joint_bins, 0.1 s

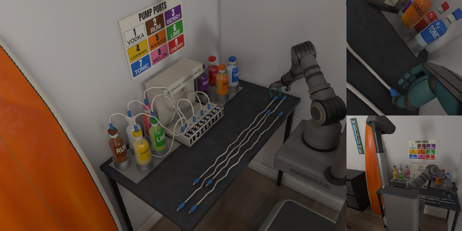R joints 35 50 -23 96 -92 -40 59, 420 -344 33, 0 -7 -100, 100 0 0, 24, tips 13 21 104, 20 57 106, 6 58 106. Torso joints 578. Base. Camera -150 1048 1072, 56 -55 -62, -75 -65 -11

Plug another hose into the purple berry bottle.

129 129 129 127 129 128 126 77 128 128 128 128 128 128 128 128 128 128 128 128 128
